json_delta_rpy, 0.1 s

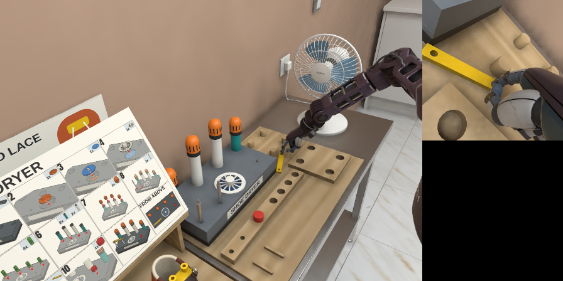R 381 -492 35, -17 5 -98, 95 -25 -18, 0, tips 28 65 79, 24 93 102, 4 34 54, -9 32 50, -19 32 46. Base. Camera 322 514 794, 30 -77 -57, -95 -31 -8

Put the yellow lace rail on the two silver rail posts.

{"arm": {"position": {"x": 0.2, "y": -0.1, "z": 0.4}}}
